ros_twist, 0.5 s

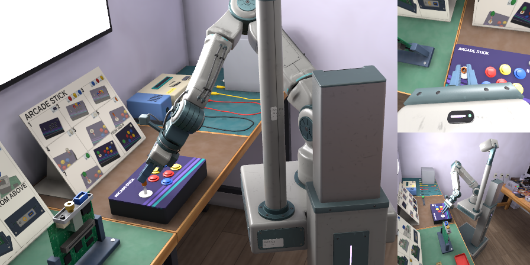R 99 487 114, 10 62 -78, 99 -16 0, 13. Base. Camera -1238 284 867, 90 3 -43, -1 -100 -9

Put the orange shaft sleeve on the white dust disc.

twist: {linear: {x: -0.001, y: 0.000, z: -0.023}, angular: {x: -0.01, y: -0.01, z: 0.00}}
gripper: {position: 0.009}
cmd_vel: {linear: {x: 0.000, y: 0.000}, angular: {z: 0.000}}
